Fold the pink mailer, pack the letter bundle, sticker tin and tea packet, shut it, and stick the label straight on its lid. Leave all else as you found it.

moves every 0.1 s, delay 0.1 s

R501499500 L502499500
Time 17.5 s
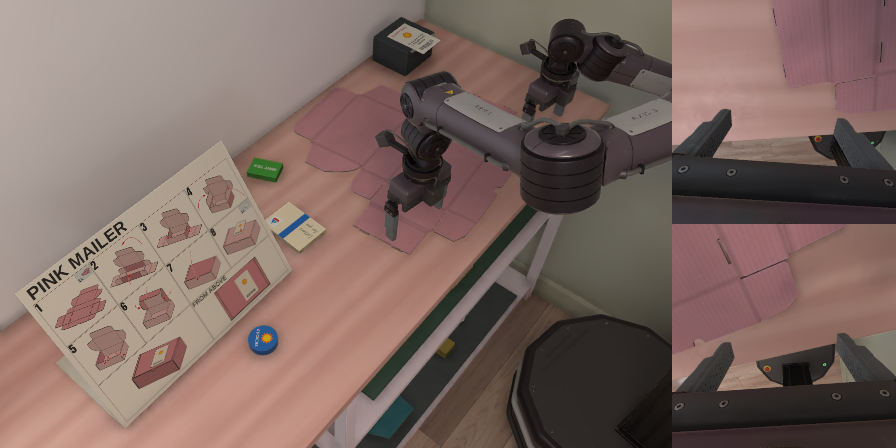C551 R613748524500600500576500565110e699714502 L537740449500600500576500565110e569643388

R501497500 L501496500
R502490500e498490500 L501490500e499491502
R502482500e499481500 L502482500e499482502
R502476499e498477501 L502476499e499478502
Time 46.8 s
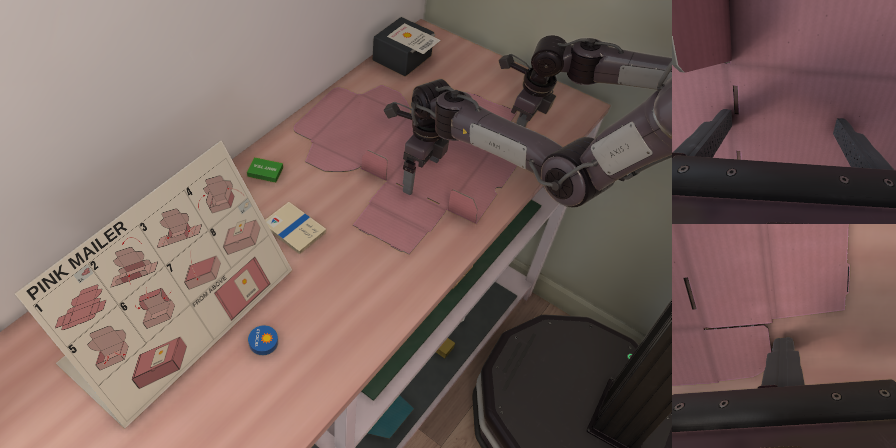C551 R609767542492600504556501583000e691699498 L548768506499600500556500583109e597691434

R497505497
R497501496
R497496496
R498492497
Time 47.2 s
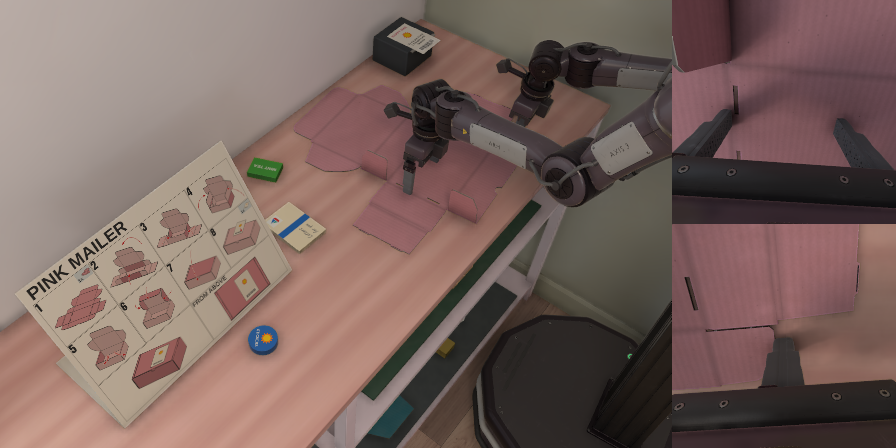C551 R608769541493600506556499583000e691699500 L548768506499600500556500583109e597691434

R497488497
R496486495
R495484493
R495486493
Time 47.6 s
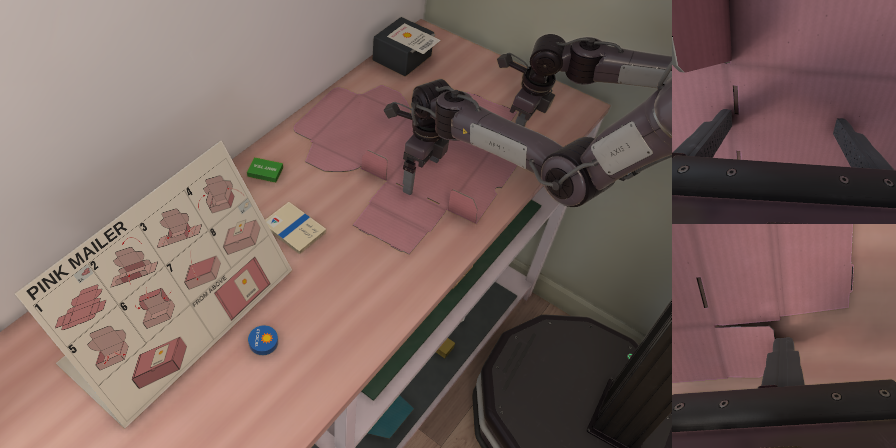C551 R607764540493600506556499583000e692699500 L548768506499600500556500583109e597691434

R499501500
R504517507
R505521508
R503518505
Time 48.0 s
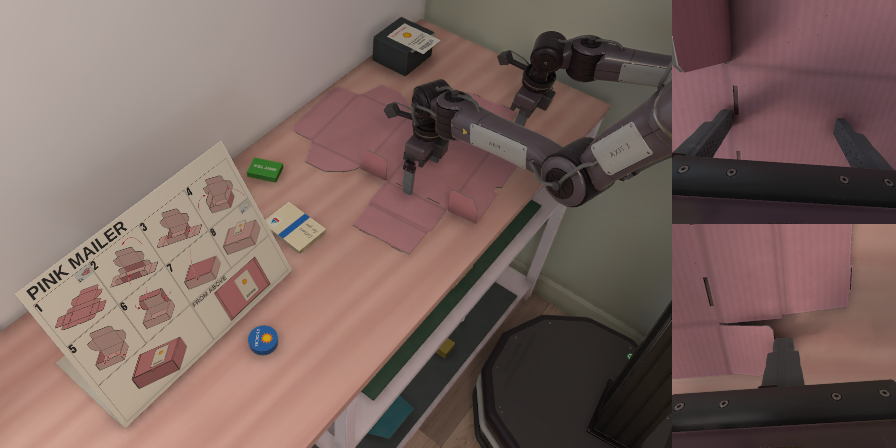C551 R607764541493600506556499583000e692699500 L548768506499600500556500583109e597691434

R499510500 L502512498
R497502496
R497494496
R497487495
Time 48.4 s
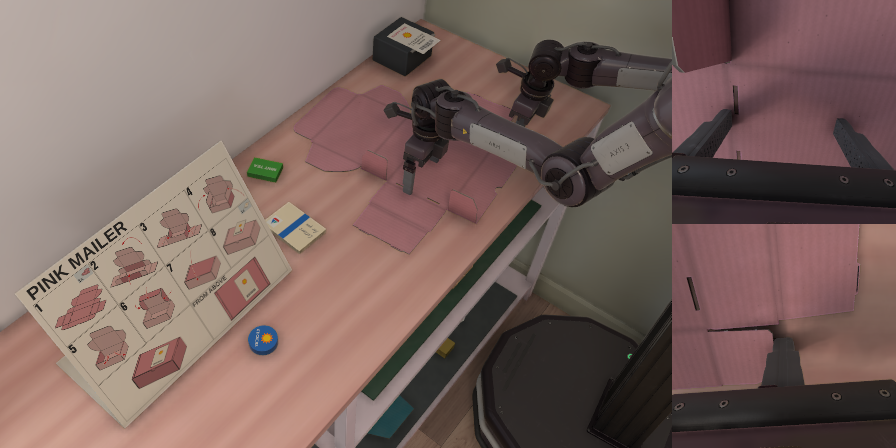C551 R607769541493600506556499583000e691699500 L548768506499600500556500583109e597691434

R494481491
R492478487
R488480483
R486483479
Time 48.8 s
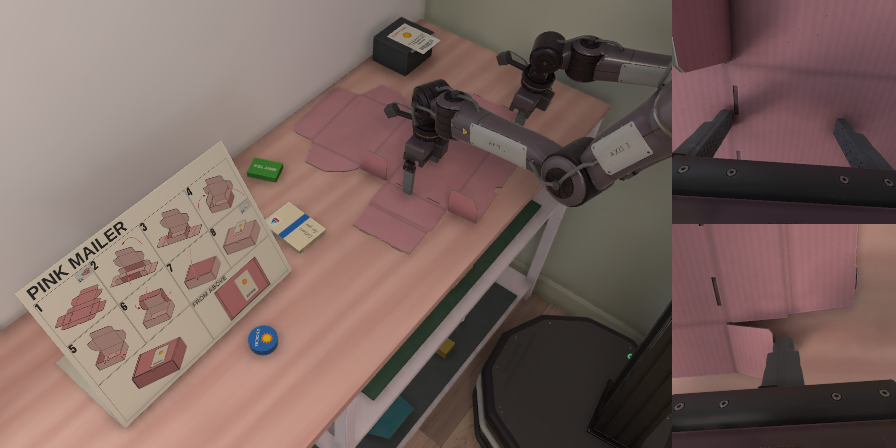C551 R605761538493600506556499583000e692698500 L548768506499600500556500583109e597691434

R484488476
R483494476
R483499476
R484506476
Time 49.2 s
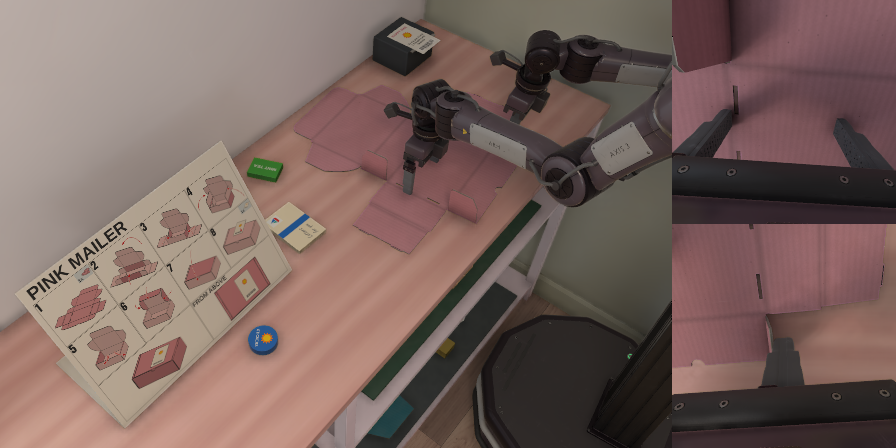C551 R599755528493600506556499583000e690699503 L548768506499600500556500583109e597691434

R484513478
R486518481
R490521486
R493523490
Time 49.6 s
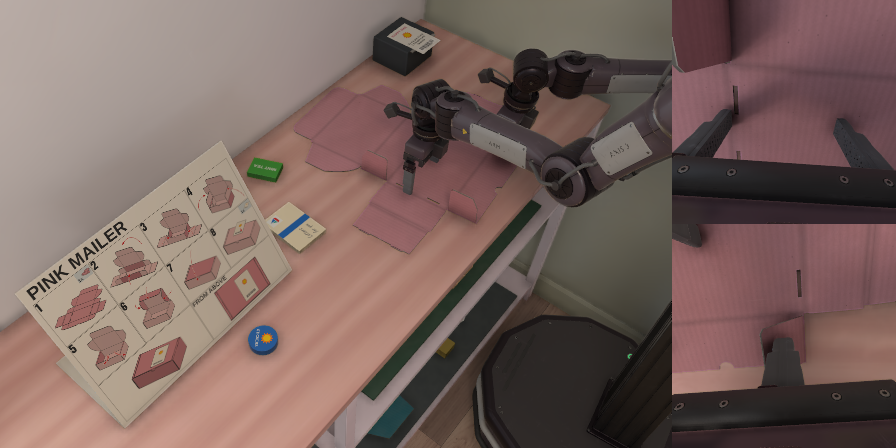C551 R592760518493600506556499583000e685699505 L548768506499600500556500583109e597691434

R496519495
R499514498
R500508500
R500505502
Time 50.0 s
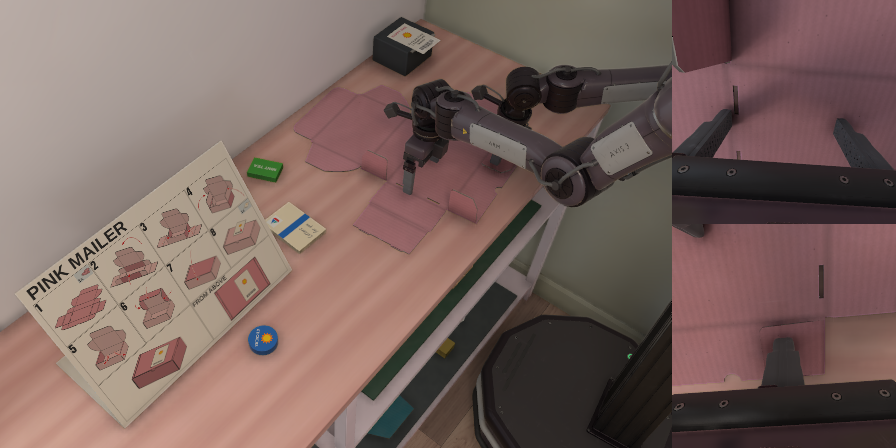C551 R590767515493600506556499583000e683699505 L548768506499600500556500583109e597691434

R502491508
R504475515
R504469516501498501500
R505474511502494502500
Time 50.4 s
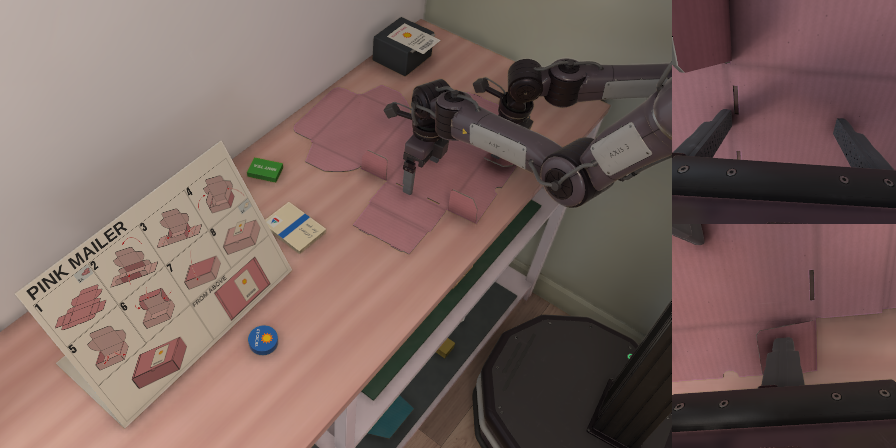C551 R591762518493600505556499583000e684699505 L548768506500600500556500583109e597691434

R504480506503491503500
R502485502504489504500
R502487500505488504500
R502489500505489504500
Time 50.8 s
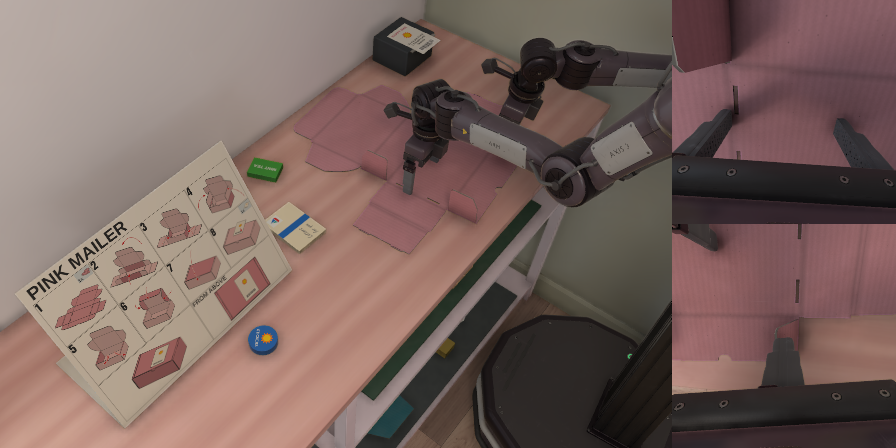C551 R593752521488599509545498589000e689699507 L548768506499600500556500583109e597691434

R501494500503492502500
hold
hold
hold
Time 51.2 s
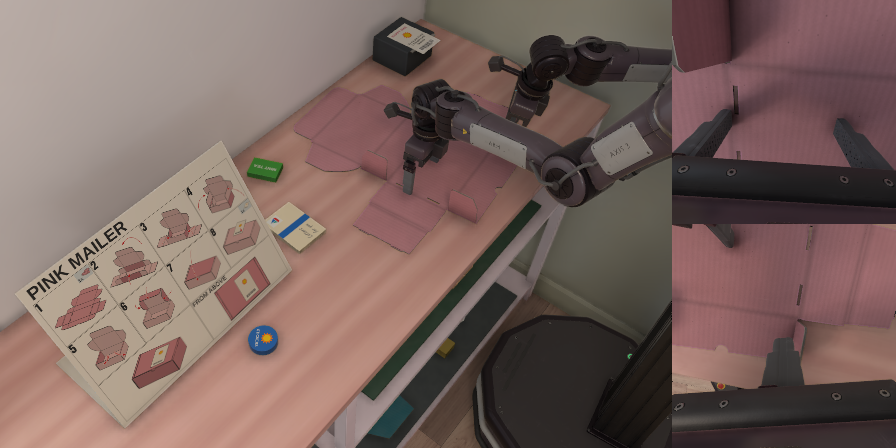C551 R593749521483598512534494594000e692698510 L548768506499600500556500583109e597691434

hold
hold
R500501502
hold
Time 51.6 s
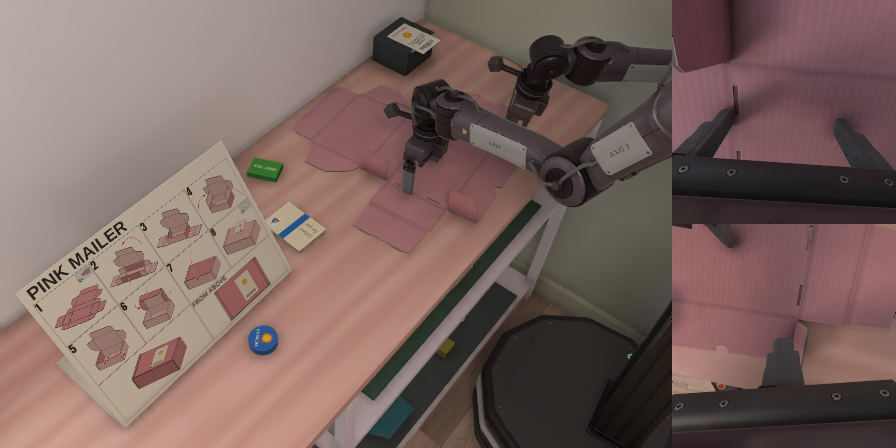C551 R593749521483598512534495594000e692698510 L548768506499600500556500583109e597691434

hold
R500500501
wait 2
Le491496501
hold
R500501501500499500540 L502511498e490496501
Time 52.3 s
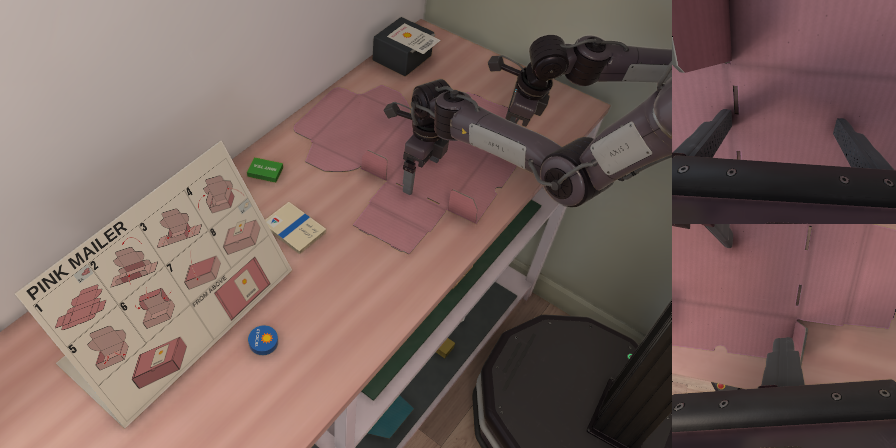C551 R593749521483598512534495594000e693698509 L548768506499600500556500583109e596691434

R501500502501491499540 L502505498e492498500
R503499503503480498540 L503498500e498500499
R505498503504475497540 L514493510498500504500
R506498502505474497540 L527491522500500506500
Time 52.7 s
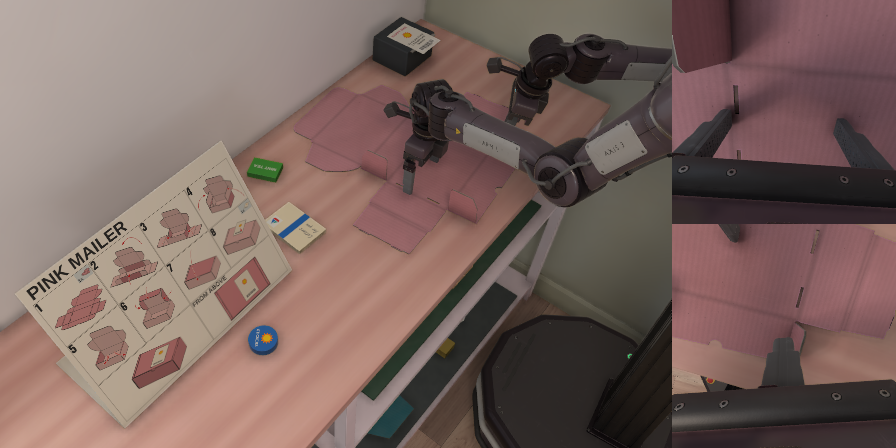C551 R593749522483598511520492598000e693698509 L548768506499600499556501583110e595691433

R507498501505473497540 L531497527501500505500
R506498502504473497540 L528505527
R504499502504473497538 L517509517
R503499502504473497500 L506510505
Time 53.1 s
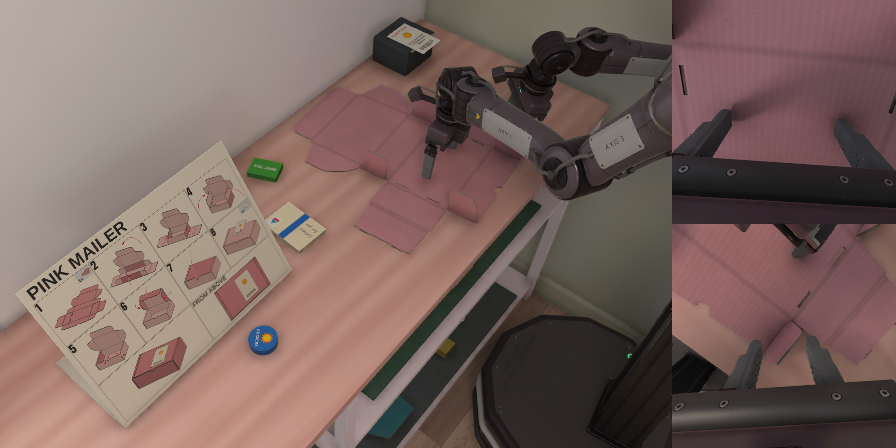C551 R596748523483598511478485597054e694698508 L560767517494600499556504583110e598690437

R503499502505474497500 L503513498
R504500503505474496500 L503516497
R504501505504475496500
R503503504502477497500 L503515497
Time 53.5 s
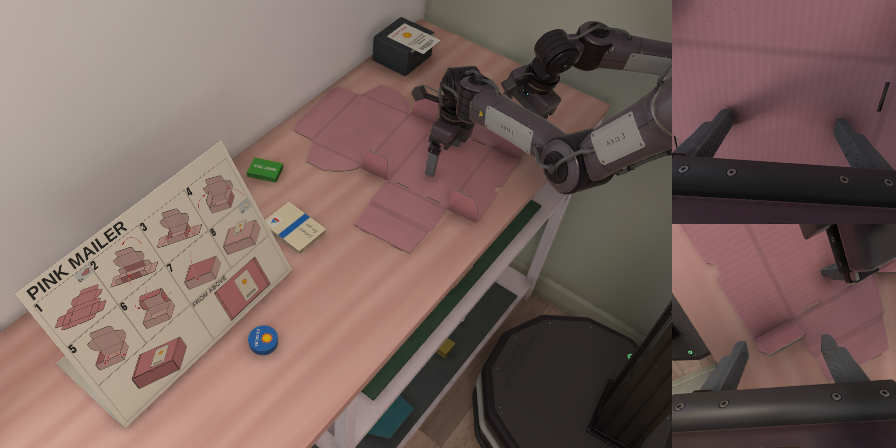C551 R598748524484598511440481578077e694698508 L561768519494600502556501583109e598689439

R502510504501481496500 L503515497496499502500
R502518502499487495500
R501528502497493493500
R500534502496498493500
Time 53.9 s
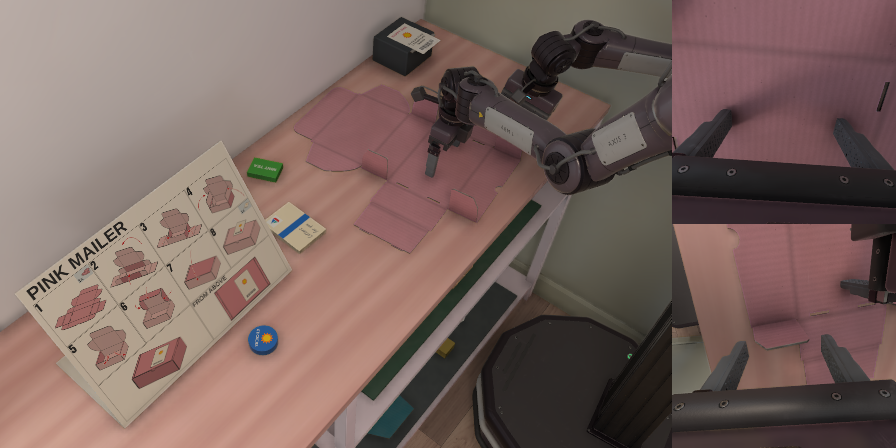C551 R599752525487599508419484557077e691698507 L561768519495600503556500583109e598689439

R497523503497500495500
R494507505
R493498506
R495495505
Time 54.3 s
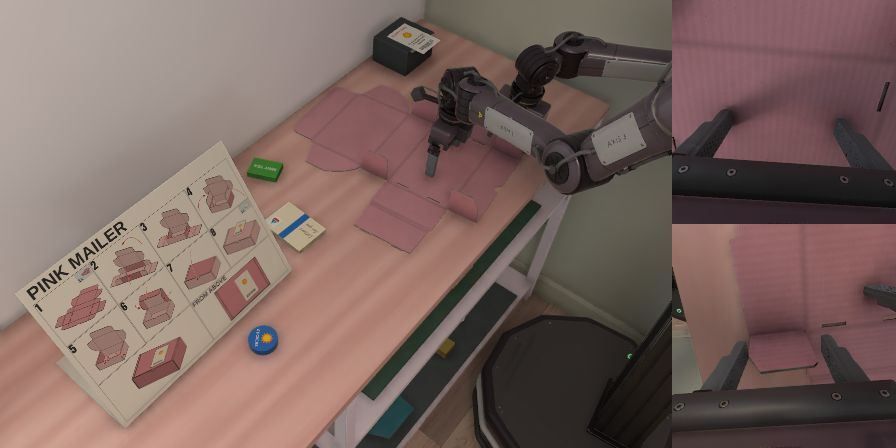C551 R598761526494600504417493556077e685699508 L561768519495600503556500583109e598689439

R493492506
R491489508
R489488509
R487488510
